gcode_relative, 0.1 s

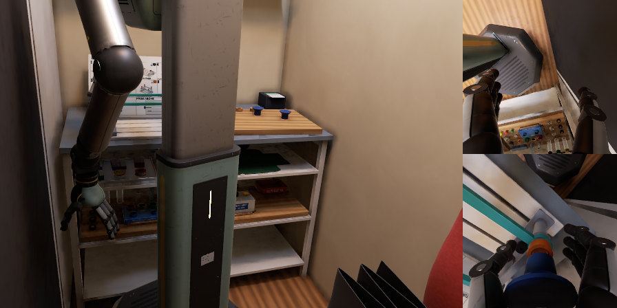R 465 23 932, 0 0 -100, -40 92 -1, 79, tips 0 -49 145, 23 47 147, 0 48 147, -23 47 147. L 75 252 670, 0 2 -100, 66 75 1, 126, tips 0 76 145, 23 -74 147, 0 -74 147, -23 -74 147. Base. Camera -929 575 1301, 71 -61 -35, -63 -78 6

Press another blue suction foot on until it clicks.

T1 G91 G1 X-0.5 Y-0.2 Z-2.2 A0.0 B0.0 C0.0 S79.6
